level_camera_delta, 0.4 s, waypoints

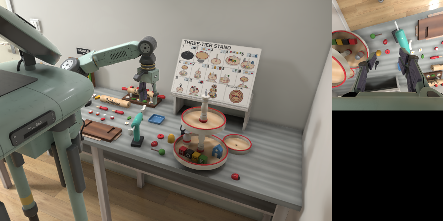R -71 551 1089, 1 100 0, -80 0 60, 58. Base. Camera 816, 1 49 87, 100 -1 0

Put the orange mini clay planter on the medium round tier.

R376537586500472500500 B500500500
